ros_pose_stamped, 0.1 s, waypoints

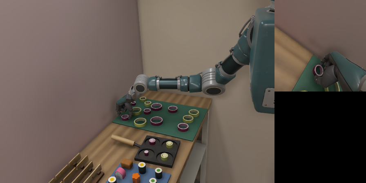R 655 -279 27, 2 -1 -100, 100 -9 2, 22, tips 15 21 124, 15 74 125, 7 44 74, -10 40 65, -21 39 59. Base. Camera 149 622 660, 38 -82 -43, -92 -38 -9
pose: {position: {x: 0.6551, y: -0.2794, z: 0.0269}, orientation: {x: 0.738, y: 0.675, z: 0.006, w: 0.009}}
gripper: {position: 0.0222}
thumb: {thumb_x: 0.0154, thumb_y: 0.0215, thumb_z: 0.1242}
index: {index_x: 0.0149, index_y: 0.0735, index_z: 0.1253}
middle: {middle_x: 0.0066, middle_y: 0.0438, middle_z: 0.0737}
ring: {ring_x: -0.0102, ring_y: 0.0403, ring_z: 0.0655}
little: {little_x: -0.0214, little_y: 0.0391, little_z: 0.0590}
base: {forward: 0.0000, left: 0.0000, turn_left: 0.000}

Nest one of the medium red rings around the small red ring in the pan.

pose: {position: {x: 0.6549, y: -0.2793, z: 0.0373}, orientation: {x: 0.738, y: 0.674, z: 0.002, w: 0.010}}
gripper: {position: 0.0214}
thumb: {thumb_x: 0.0142, thumb_y: 0.0226, thumb_z: 0.1243}
index: {index_x: 0.0150, index_y: 0.0729, index_z: 0.1252}
middle: {middle_x: 0.0067, middle_y: 0.0438, middle_z: 0.0734}
ring: {ring_x: -0.0102, ring_y: 0.0403, ring_z: 0.0651}
little: {little_x: -0.0212, little_y: 0.0391, little_z: 0.0586}
base: {forward: -0.0001, left: -0.0011, turn_left: 0.000}
